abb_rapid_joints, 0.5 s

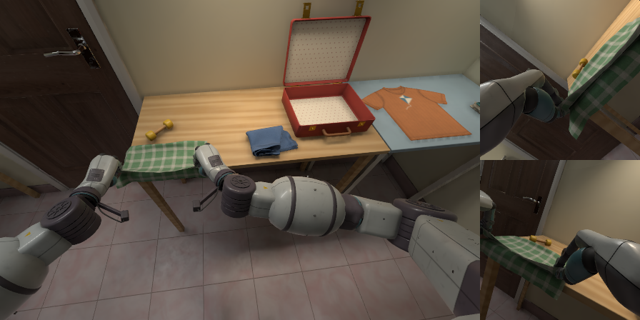R joints 62 34 -74 123 -20 -60 82, 617 91 32, 45 35 -82, 83 16 53, 0, tips 20 51 153, 31 64 155, 4 57 152. L joints 15 61 -19 128 -21 -50 61, 621 381 29, 54 28 -79, -84 15 -52, 0, tips 20 -53 153, 31 -65 156, 5 -59 152. Torso joints 434. Base. Head -6 54. Camera 210 -8 598, 59 -6 -81, -10 -99 0
T_ROB_R: MoveAbsJ [61.8,34.2,-73.6,122.8,-19.8,-60.5,82.5], vmax, fine, tool0;
T_ROB_R: g_MoveTo 0.0;
T_ROB_R: Set_thumb [20.0,51.1,153.0];
T_ROB_R: Set_index [31.4,63.7,155.3];
T_ROB_R: Set_middle [4.3,56.8,152.4];
T_ROB_L: MoveAbsJ [15.4,61.1,-18.5,127.6,-21.4,-49.8,61.0], vmax, fine, tool0;
T_ROB_L: g_MoveTo 0.0;
T_ROB_L: Set_thumb [19.9,-53.3,153.1];
T_ROB_L: Set_index [31.4,-64.8,155.6];
T_ROB_L: Set_middle [5.5,-58.6,152.1];
Set_torso [434.1];
Set_base [0.0,0.0,0.0];
Set_head [-6.0,54.0];

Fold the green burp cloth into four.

T_ROB_R: MoveAbsJ [59.9,34.3,-73.6,122.8,-24.9,-59.5,83.8], vmax, fine, tool0;
T_ROB_R: Set_thumb [25.8,85.9,136.6];
T_ROB_R: Set_index [27.7,37.4,142.5];
T_ROB_R: Set_middle [6.8,48.6,147.8];
T_ROB_L: MoveAbsJ [12.5,59.5,-16.5,127.4,-26.3,-47.7,64.1], vmax, fine, tool0;
T_ROB_L: Set_thumb [26.4,-88.0,136.3];
T_ROB_L: Set_index [27.6,-37.1,142.4];
T_ROB_L: Set_middle [6.5,-51.7,148.6];
